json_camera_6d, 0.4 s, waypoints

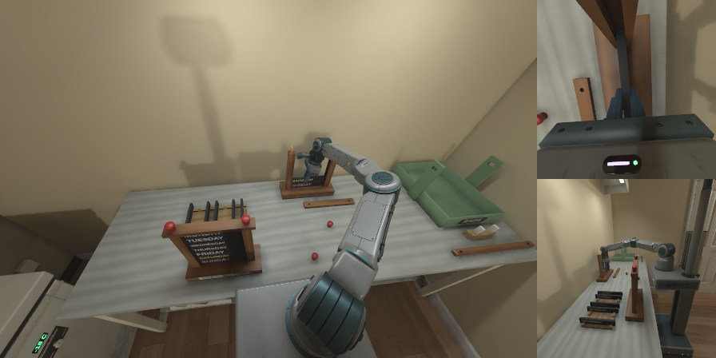R 207 -1 994, -21 71 67, -11 -70 71, 11. Base. Camera 800, 0 -71 -71
{"arm": {"position": [0.207, -0.001, 0.994], "rotation": [-0.972, -0.076, -0.222, -0.107, -0.699, 0.707], "gripper": 0.011}, "base": [0.000, 0.000, 0.000]}

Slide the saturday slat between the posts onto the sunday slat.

{"arm": {"position": [0.207, -0.001, 0.994], "rotation": [-0.972, -0.076, -0.221, -0.106, -0.700, 0.706], "gripper": 0.037}, "base": [0.000, 0.000, 0.000]}
